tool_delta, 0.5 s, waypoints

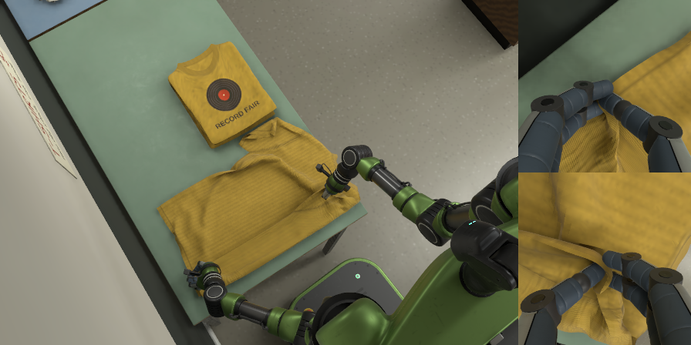R 220 1881 521, -12 99 8, 56 0 83, 0, tips 0 -8 145, 12 7 147, -12 7 147. L -241 1882 223, -52 85 13, 24 0 97, 0, tips 0 3 144, 12 -1 145, -12 -6 147. Base. Camera 2715, -1 96 29, 100 1 0

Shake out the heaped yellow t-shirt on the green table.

R500500502500500500534t500483500i500518499m500518499 L498500502500500500533t500524501i500478502m500482500 B500500500
